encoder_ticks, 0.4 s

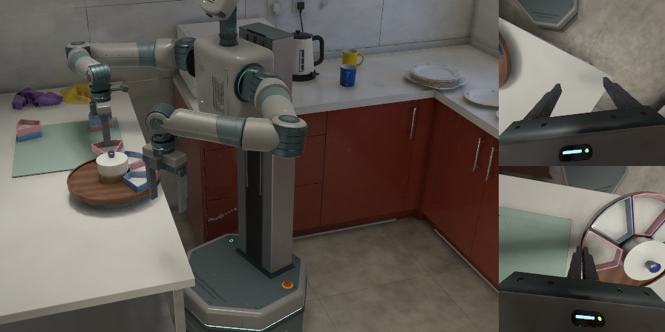R joints 86 46 -82 130 -89 96 -76, 465 -197 124, 0 -1 -100, 35 94 -1, 4. L joints 100 62 -91 111 -83 95 -116, 544 373 180, 0 0 -100, -26 97 0, 104. Torso joints 671. Base. Camera 1264 1702 1104, -53 -70 -48, -79 61 0
3031,2573,1113,3523,1039,3139,1179,4,3183,2756,1013,3310,1101,3134,727,104,671,0,0,2048

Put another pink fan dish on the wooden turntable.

3026,2571,1113,3522,1034,3135,1176,0,3182,2756,1013,3310,1101,3134,727,104,672,0,0,2048
